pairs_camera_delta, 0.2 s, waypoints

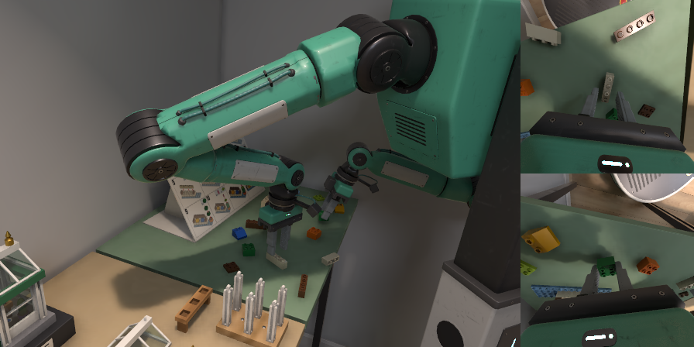R 201 122 1242, -43 84 34, -1 38 -93, 31. L 45 189 1020, -7 92 38, -75 21 -63, 34. Base. Camera 608, 7 -92 -38

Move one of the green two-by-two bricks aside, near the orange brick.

R: position x=-1 y=+11 z=+4 rotation rx=+0.1 ry=+0.0 rz=+0.1 grip=-10 | L: position x=-1 y=+17 z=+6 rotation rx=+0.0 ry=+0.1 rz=+0.0 | base forward=+0 left=+0 turn_left=+0.0
